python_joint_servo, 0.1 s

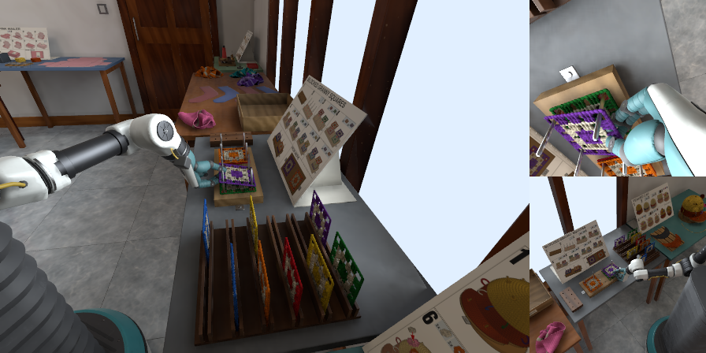R joints 6 8 82 -7 -56 -143, 505 -378 60, 83 -47 -32, -23 24 -94, 1, tips 15 38 124, 23 55 125, 6 54 125, -10 43 56, -22 42 51. Torso joints 444. Base. Camera -1 -700 445, 78 29 -56, 37 -93 3
arm.servo_j([0.103, 0.141, 1.435, -0.129, -0.982, -2.502])
arm.gripper.move(0.001)
arm.move_thumb(0.015, 0.038, 0.124)
arm.move_index(0.023, 0.055, 0.125)
arm.move_middle(0.006, 0.054, 0.125)
arm.move_ring(-0.010, 0.043, 0.056)
arm.move_little(-0.022, 0.042, 0.051)
torso.move(0.444)
base.move(0.000, 0.000, 0.000)

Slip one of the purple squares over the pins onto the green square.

arm.servo_j([0.107, 0.147, 1.433, -0.105, -0.989, -2.517])
arm.move_thumb(0.015, 0.037, 0.124)
arm.move_index(0.023, 0.056, 0.125)
arm.move_middle(0.006, 0.056, 0.125)
arm.move_ring(-0.011, 0.042, 0.056)
arm.move_little(-0.021, 0.041, 0.052)
